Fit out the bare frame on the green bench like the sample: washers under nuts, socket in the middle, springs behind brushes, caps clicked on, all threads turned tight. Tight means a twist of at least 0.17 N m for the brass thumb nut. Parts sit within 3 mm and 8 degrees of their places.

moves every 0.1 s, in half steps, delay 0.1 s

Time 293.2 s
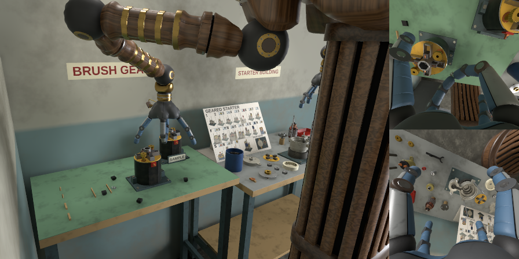C518 R677579618500600500402500483195t500390679i609500679m500609679r391500679e737545541 L472602517502600496495504600004t500511663i621500675m500488663r378500675e435487433

L401498442462434488500e499506494
L414508449464440492500e499512509
L430518457471456497500e499514516
L459528472481476499500
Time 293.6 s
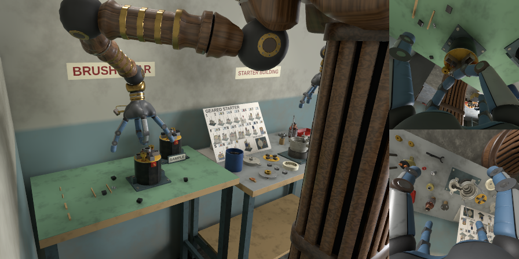C518 R677579618500600500402500483195t500390679i609500679m500609679r391500679e737545541 L453602505516596476455529584004t500511663i621500675m500488663r378500675e435487428

L482530488
L496526495
L499516497
hold
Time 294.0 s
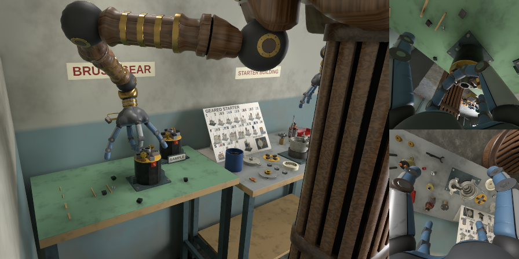C518 R677579618500600500402500483195t500390679i609500679m500609679r391500679e737545541 L449607502519594471450534579004t500511663i621500675m500488663r378500675e435492430

hold
L499500497
L499500497
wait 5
L503502499500498500500
L506506502
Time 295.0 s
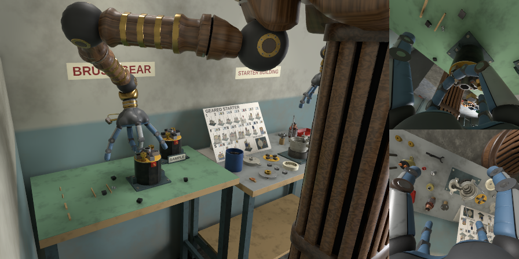C518 R677579618500600500402500483195t500390679i609500679m500609679r391500679e737545541 L448608502518594471450534580004t500511663i621500675m500488663r378500675e435492430

L506508502500498500500
L502508501
hold
hold
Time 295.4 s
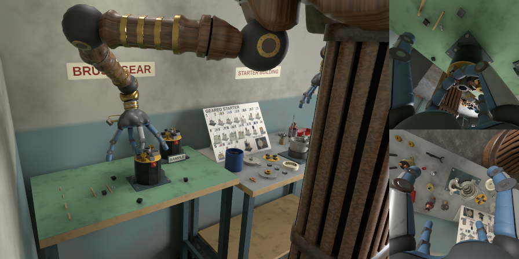C518 R677579618500600500402500483195t500390679i609500679m500609679r391500679e737545541 L449610503518594471449534579004t500511663i621500675m500488663r378500675e435494431

hold
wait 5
Lt500497498m500503498
Lt500499500m500501500
Lt500501500m500499500
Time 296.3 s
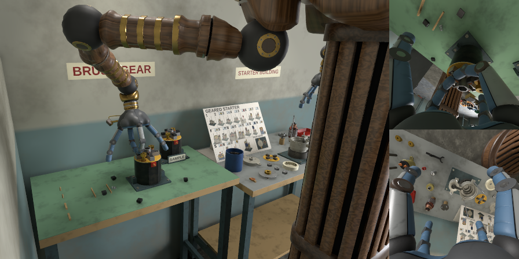C518 R677579618500600500402500483195t500390679i609500679m500609679r391500679e737545541 L449610503518594472449534579004t500511663i621500675m500488663r378500675e435494431

Lt500502500m500498500
Lt500503500m500497500
Lt500504500i510500494m500497500r490500494
Li518500489r484500490
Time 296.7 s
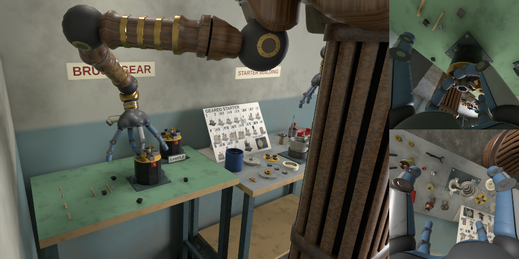C518 R677579618500600500402500483195t500390679i609500679m500609679r391500679e737545541 L449610503518594472449534579008t500514663i621500674m500486663r378500675e435494431

Li519500488r484500489
Li514500490r487500490
Lr492500493
hold
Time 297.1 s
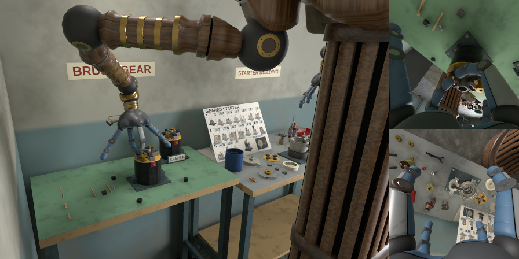C518 R677579618500600500402500483195t500390679i609500679m500609679r391500679e737545541 L449610503518594472449534579012t500516663i641500662m500484663r361500663e435494431

hold
L502478497t500504500i502500499m500495500r498500499e501486506
L502456494500498500500i502500498r498500498e502468497
L498434482499492502500i502500498r498500498e504454476
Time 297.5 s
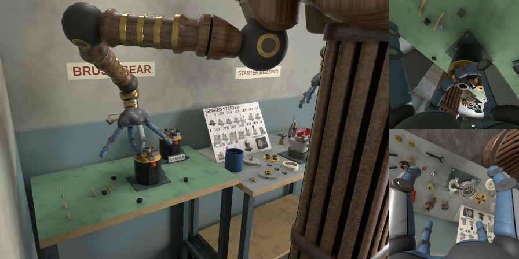C518 R677579618500600500402500483195t500390679i609500679m500609679r391500679e737545540 L450607503518594471448534579016t500518663i644500659m500483663r356500659e435492431

L498428464497480505500m500498500e506446466
L497446447494454513500i502500498r498500499e509446455
L495472436489430519500e511452449
L494490431487420523500e512458450
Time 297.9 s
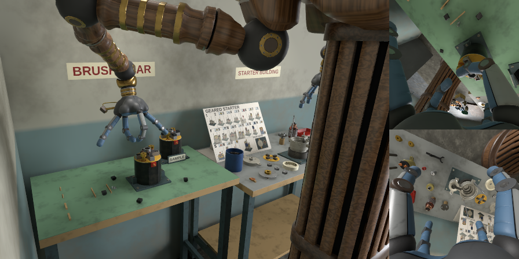C518 R677579618500600500402500483195t500390679i609500679m500609679r391500679e737545540 L449594495518595473428531562021t500520663i645500658m500480663r354500657e436480423

L493496432487418523500e513460453
L494502431487416523500e510488439
L496504432488418521500e510502436
L496510432488418521500
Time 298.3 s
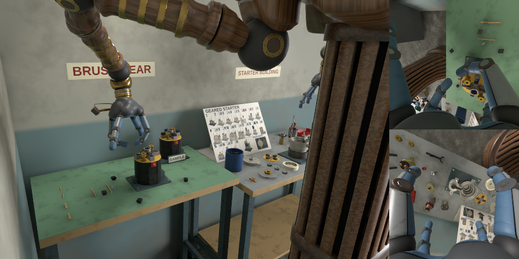C518 R677579618500600500402500483195t500390679i609500679m500609679r391500679e737545541 L448594480518595475402519503021t500520663i646500657m500480663r354500658e439473410

L495518433488418521500e510514439
L496538442488422518500e504532447
L497560452490434515500e500534468
L499582470494462508500e491548496
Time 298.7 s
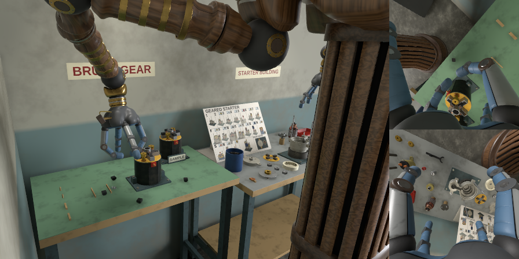C518 R677578618500600500402500483195t500390679i609500679m500609679r391500679e737545541 L446600467518596478416503446021t500520663i646500657m500480663r354500658e441475396

L500594490498488503500e484562513
L501578498e486556517
L501550498e492536512
L501526498e495520507
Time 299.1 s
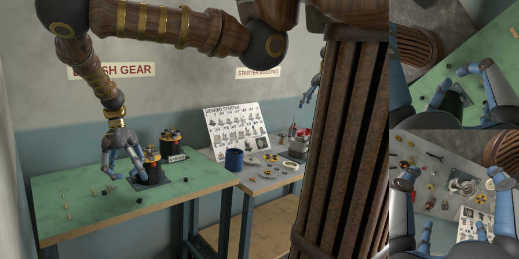C518 R677579618500600500402500483195t500390679i609500679m500609679r391500679e737545541 L446618465518596478423500437021t500520663i646500657m500480663r354500658e439487397

L501514498e497512505
L501508498502500501500e498506506
Le499502504
hold
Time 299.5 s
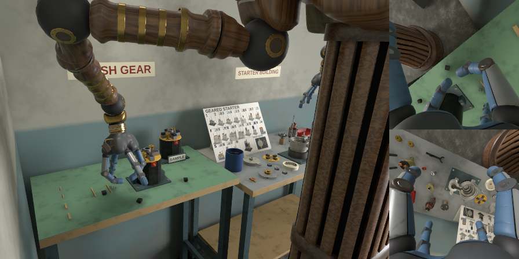C518 R677579618500600500402500483195t500390679i609500679m500609679r391500679e737545541 L446622465518596478422500437021t500520663i646500657m500480663r354500658e438490398

hold
L501516498
L501536498
L501550498
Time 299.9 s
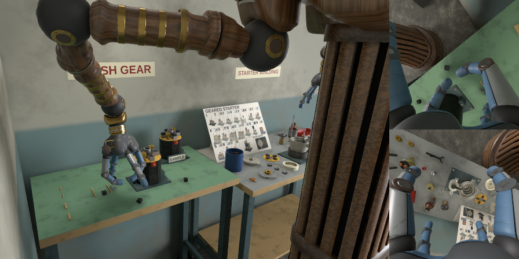C518 R677579618500600500402500483195t500390679i609500679m500609679r391500679e737545541 L446624465518596479422500437021t500520663i646500657m500480663r354500658e438490398

L499552497
L502540497
L502522497
L505508493
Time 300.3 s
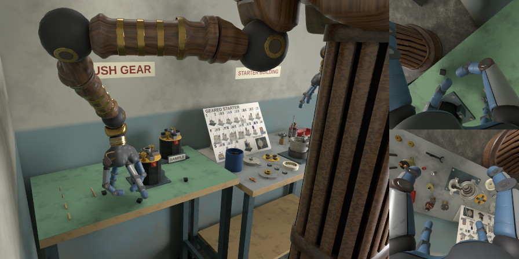C518 R677579618500600500402500483195t500390679i609500679m500609679r391500679e737545541 L446634465518596478422500437021t500520663i646500657m500480663r354500658e437499400

L508502488e502510489
L511500483e506516477
L512498482e509522470
L511498481e507512476
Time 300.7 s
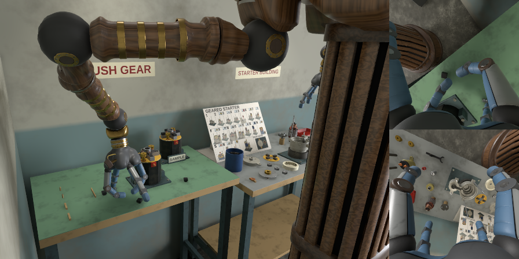C518 R677579618500600500402500483195t500390679i609500679m500609679r391500679e737545541 L448634462518596478422500437021t500520663i646500657m500480663r354500658e438501397

L511498481
L512500482
L511498483
L510494485
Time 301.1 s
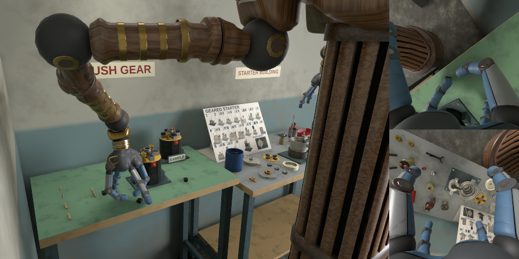C518 R677579618500600500402500483195t500390679i609500679m500609679r391500679e737545541 L450634459517596479422500437021t500520663i646500657m500480663r354500658e439502392

L507490490
L501486496
L498482499
L499484502
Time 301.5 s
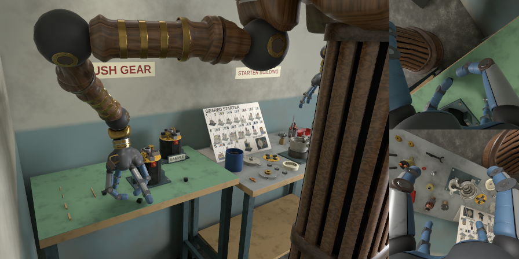C518 R677579618500600500402500483195t500390679i609500679m500609679r391500679e737545541 L451632457517596479422500437021t500520663i646500657m500480663r354500658e440501390

L499488502
L500492500
hold
hold
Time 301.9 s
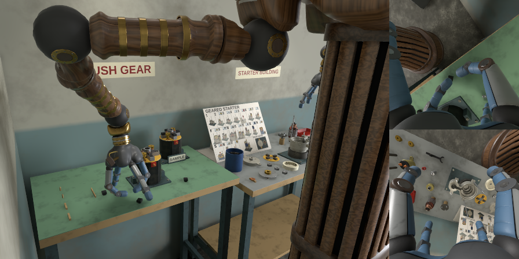C518 R677579618500600500402500483195t500390679i609500679m500609679r391500679e737545541 L451630458517596479422500437021t500520663i646500657m500480663r354500658e440499390

hold
L498484503500498500500
L490468510501492503500
L475466529504476512500e499478504
L460476548508456520500e498482506
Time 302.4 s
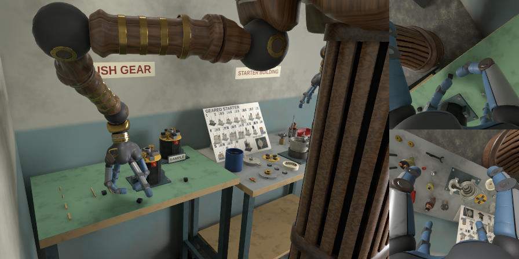C518 R677579618500600500402500483195t500390679i609500679m500609679r391500679e737545541 L450626459517596479424499435021t500520663i646500657m500480663r354500658e440497389

L445486562513440523500e498500506
L437494571515434525500e496512509
L443506565515440520500e495520511
L453514555515452517500
